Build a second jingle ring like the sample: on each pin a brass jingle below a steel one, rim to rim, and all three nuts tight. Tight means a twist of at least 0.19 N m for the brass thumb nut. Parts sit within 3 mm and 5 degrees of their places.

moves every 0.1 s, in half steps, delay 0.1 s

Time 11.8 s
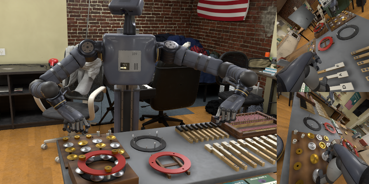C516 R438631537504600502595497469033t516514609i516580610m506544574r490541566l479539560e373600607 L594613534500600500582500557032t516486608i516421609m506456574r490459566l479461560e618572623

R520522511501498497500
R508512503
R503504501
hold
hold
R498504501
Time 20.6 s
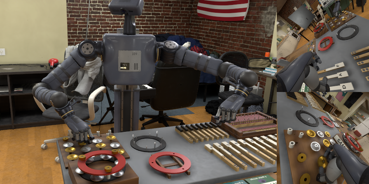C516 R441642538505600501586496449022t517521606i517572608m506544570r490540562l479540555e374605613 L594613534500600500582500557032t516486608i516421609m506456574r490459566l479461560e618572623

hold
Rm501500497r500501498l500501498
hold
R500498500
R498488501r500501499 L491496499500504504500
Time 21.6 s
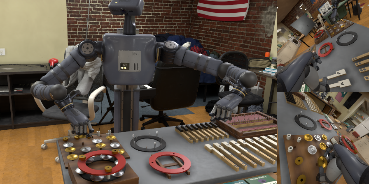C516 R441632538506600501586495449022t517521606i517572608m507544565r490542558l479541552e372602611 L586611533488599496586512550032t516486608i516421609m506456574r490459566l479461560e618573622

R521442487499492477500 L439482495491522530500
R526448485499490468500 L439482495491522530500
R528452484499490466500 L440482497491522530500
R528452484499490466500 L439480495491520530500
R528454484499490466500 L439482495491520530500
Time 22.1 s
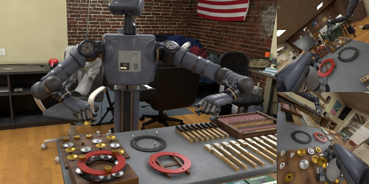C516 R448616535529596501586474456022t517521606i517572608m507544565r490542558l479541552e375602607 L568605532460591493587540529032t516486608i516421609m506456574r490459566l479461560e613580617

R530454483500490465500 L439484495489520531500e473524472
R530454483500490465500 L442480496486520530500
R532456484499490466500 L445478497484518529500
R536462487500494465500 L447476498481516527500
R539464490502498464500 L449476498481514527500
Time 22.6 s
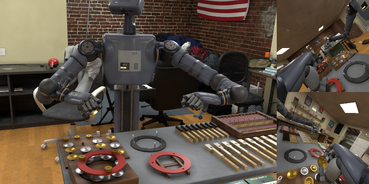C516 R457603530558581505577447464022t517521606i517572608m507544565r490542558l479541552e384607601 L551599531435576493576565507032t516486608i516421609m506456574r490459566l479461560e606587610

R542468491502498464500 L449474498479512528500
R544470490502500464500 L447474498479512528500
R544470490502500464500 L448474496479512528500
R544470492504500464500 L448474496479514528500
R546472491504500464500 L448476496479514528500e445532471
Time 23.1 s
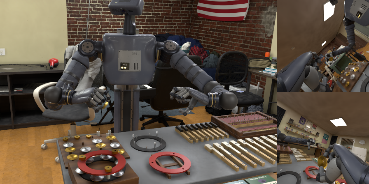C516 R471592527584554508553423464022t517521606i517572608m507544565r490542558l479541552e399616599 L535590530415552489553583482032t516486608i516421609m506456574r490459566l479461560e594596603

R546474491504500464500 L448476496479512528500e441532473
R547478493505502465500 L446480496477510529500e433532474
R551482498510502468500 L444484495477510529500e430526473
R555492501515504470500 L440492497477508527500
R558500504521504472500e551522522 L439496495477506527500
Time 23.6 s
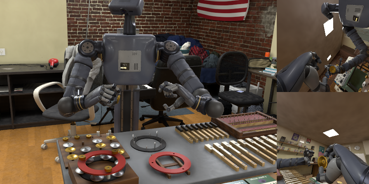C516 R485584525597524509525413457022t517521606i517572608m507544565r490542558l479541552e417623601 L520584529404525491526587459032t516486608i516421609m506456574r490459566l479461560e576604595

R557500506521502474500e535516520 L439502495477504527500
R552504506519502477500e527514517 L444504495478502525500
R540504503515502483500e521510513 L455502497484502518500
R525502503511502489500e513506510 L471500497490502513500
R512500503
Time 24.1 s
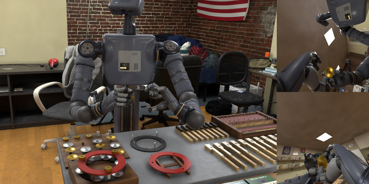C516 R498584526600502509507418443022t517521606i517572608m507544565r490542558l479541552e423626605 L505584528400501491506582442032t516486608i516421609m506456574r490459566l479461560e562605591

L496500502498500501500
hold
L500502500
hold
hold
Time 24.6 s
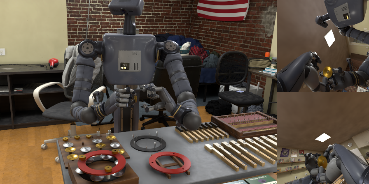C516 R499584527600501509506419441022t517521606i517572608m507544565r490542558l479541552e424627605 L504584527400500491505581441032t516486608i516421609m506456574r490459566l479461560e562605591

L496498500500498500500
L489500500501496497500
L480502500500494496500
L473502498500492496500
L471502497501492497500
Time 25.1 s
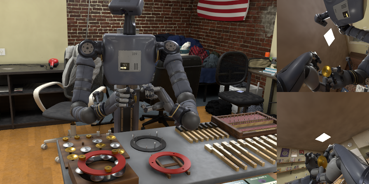C516 R499584527600501509506419442022t517521606i517572608m507544565r490542558l479541552e424627605 L502584527401501489508581442032t516486608i516421609m506456574r490459566l479461560e561606591

L473502498501494497500
L480500498
L487500499
hold
hold
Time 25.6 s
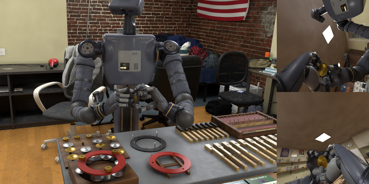C516 R499584527600501509506419442022t517521606i517572608m507544565r490542558l479541552e424627605 L496584526401504485512581442032t516486608i516421609m506456574r490459566l479461560e559608592

L500498500
hold
hold
hold
L498498501
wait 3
Lt501495499i501505499
hold
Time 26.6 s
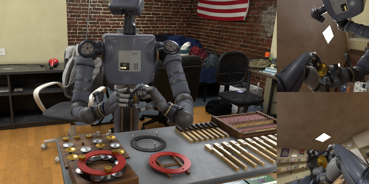C516 R499584527600501509506419442022t517521606i517572608m507544565r490542558l479541552e424627605 L495584526401504485512581442030t516485608i516422608m506456574r490459566l479461560e559608592

hold
Lt500496499i500502500
Li500500499
Lt500501500i500501500
Lt500499500i500504499m500500499r500500499l500500499
Lm500500497r500500497l501500497
Lt500497499i501504499
L503500501m500500497r500500497l501499497
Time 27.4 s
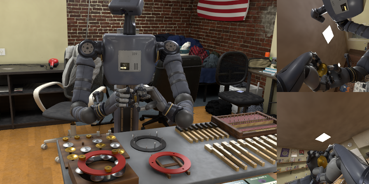C516 R499584527600501509506419442022t517521606i517572608m507544565r490542558l479541552e424627605 L495584526401504485512581442024t516480607i516426608m506456572r490459564l479461558e559608592

L505500502m500500497r500500497l500500498
L507498501i500504499m500500497l500500498
Lt500497499i500504499m500500497r500500497l500499498
Lm500500497r500499498
R500500500 L500500500i501504499l500499499
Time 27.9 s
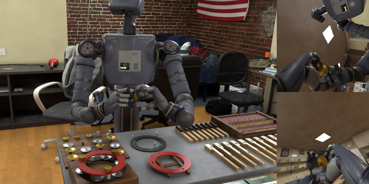C516 R499584527600501509506419442022t517521606i517572608m507544565r490542558l479541552e424627605 L496584527401504485512581442022t516479606i517428607m506456567r490460560l479460554e560608593

Lt501497500r499499499l500499499
hold
Rt500501499i500498499
Rt499500500i500500501
Rt500498500i500502500
Rt499497500i500503500
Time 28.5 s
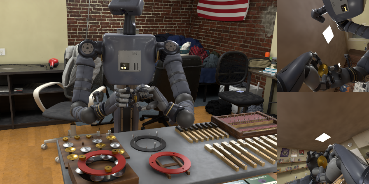C516 R499584527600501509506419442022t517521606i517572608m507544565r490542558l479541552e424627605 L496584527401504485512581442022t517479607i517428607m506456566r490458559l478459553e560608593

Rt499496500i499505499
Rt499493504i499507503m500500502r500500502l500499502
Rm500500505r500499504l500500503
Rt499497502i499503502m499500506l500498505
R496500500m499500506r500500504 L505500502
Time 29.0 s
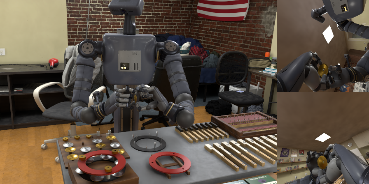C516 R499584527600501509506419442034t515513610i516580611m507544570r490541561l478541555e424627605 L496584527401504485512581442022t517479607i517428607m506456566r490458559l478459553e560608593

R487500499r500501503 L514498503
R473498498499500503500m500500503r500500502l500500502 L528498504501500497500
R462498497494500507500r500500502 L541498504505502491500
R455498497488498514500 L550496505509504485500
R455496497483498520500r500499501l501500501 L552494504513504479500e553478502
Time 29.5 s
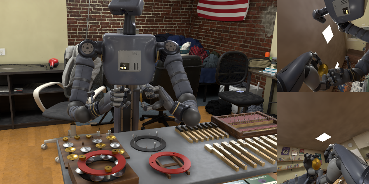C516 R491584526599507509511417445034t515513609i515580611m506544574r490541565l478539559e418625604 L505584528401510486516582445022t517479607i517428607m506456566r490458559l478459553e566607594

R457496496478498525500r500499501 L547498504517504473500e557474502
R460498497477496529500 L542502506518502471500e550478505
R459504500483496531500 L527510508517500469500e543484510
R456514503487498531500 L513518510517496467500
R456522508491498534500 L504526514517494467500
